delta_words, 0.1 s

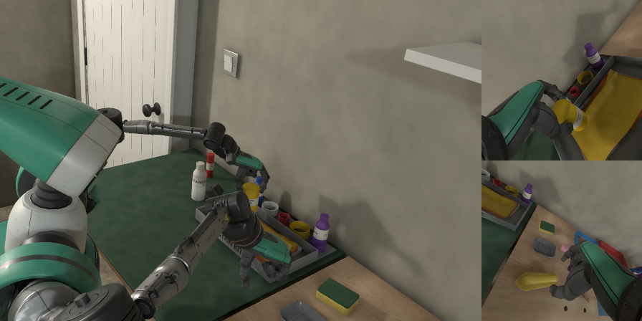R 112 630 746, 0 100 0, 91 0 42, 38, tips 15 10 124, 15 83 125, 6 43 75, -10 40 66, -21 39 59. L 112 719 1258, 13 99 5, -95 14 -30, 47, tips 15 -14 124, 23 -75 125, 6 -76 125, -10 -42 56, -22 -42 51. Base. Camera 850, 5 44 90, 99 -11 0

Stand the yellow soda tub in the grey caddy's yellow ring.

R right 0 tipaway 0 close 1t500501500m500500500r500500500l500500500 L right 55 down 1 near 11 cw 8 tipright 1 close 15t501483498i499508499m500509497r500500500l501501500 B500500500
